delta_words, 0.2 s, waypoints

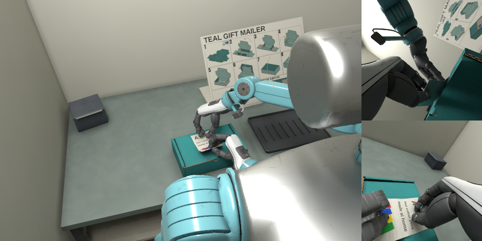R 27 740 751, -17 97 -19, -90 -8 43, 8, tips 15 35 124, 21 58 125, 4 57 124. L 54 726 675, -65 53 55, 13 79 -60, 0, tips 15 -39 124, 21 -52 126, 4 -51 124. Base. Camera 1666, -5 67 74, 100 7 0

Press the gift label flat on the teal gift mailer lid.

R right 2 down 5 near 1 tipaway 0 open 1t500500500i499499501m500501501 L right 0 open 2t500502500i500497499m500497500 B500500500
